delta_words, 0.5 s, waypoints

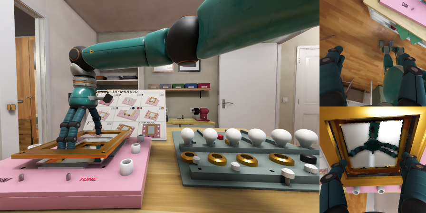R -227 101 325, 0 100 0, 2 0 -100, 123, tips 0 -68 146, 12 72 147, -12 72 148. L -358 -46 14, 0 100 0, 94 0 34, 126, tips 0 75 145, 12 -74 147, -12 -74 147. Base. Head -20 2. Camera 172, 0 3 100, 100 0 0

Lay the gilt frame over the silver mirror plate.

R down 14 tipaway 1 open 3t500478490i500518490m500517487 L right 0
